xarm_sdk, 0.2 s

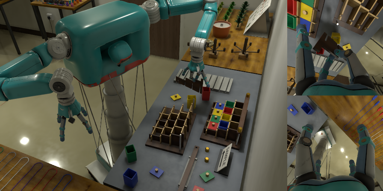R 328 -384 330, -1 -1 -100, -91 -41 1, 126, tips 0 -73 123, 72 0 123, 0 72 123, -72 0 123. L 345 306 213, -3 2 -100, 9 -100 -2, 0, tips 0 5 122, 85 0 118, 0 -6 123, -76 0 121. Base. Camera 1079 -621 1045, -62 48 -62, 65 76 -5
right.set_servo_cartesian([327.8, -383.8, 330.4, 179.2, -0.4, -65.5])
right.set_gripper_position(850)
right.move_thumb(0.0, -72.6, 123.2)
right.move_index(72.4, 0.0, 123.2)
right.move_middle(0.0, 72.5, 123.2)
right.move_ring(-72.4, 0.0, 123.3)
left.set_servo_cartesian([345.2, 305.8, 212.5, -178.6, 1.7, 5.0])
left.set_gripper_position(0)
left.move_thumb(0.0, 4.9, 121.9)
left.move_index(85.0, 0.0, 117.6)
left.move_middle(0.0, -6.5, 122.6)
left.move_ring(-76.1, 0.0, 121.5)
base.move(0.0, 0.0, 0.0)

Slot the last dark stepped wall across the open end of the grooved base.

right.set_servo_cartesian([327.6, -383.7, 329.9, 179.2, -0.3, -65.5])
right.move_thumb(0.0, -72.5, 123.2)
right.move_index(72.3, 0.0, 123.3)
right.move_middle(0.0, 72.3, 123.3)
right.move_ring(-72.3, 0.0, 123.3)
left.set_servo_cartesian([353.7, 257.5, 217.5, -178.6, 1.8, 18.3])
left.set_gripper_position(3)
left.move_thumb(0.0, -22.6, 97.1)
left.move_index(85.6, 0.0, 117.2)
left.move_middle(0.0, 31.1, 82.3)
left.move_ring(-75.8, 0.0, 121.6)
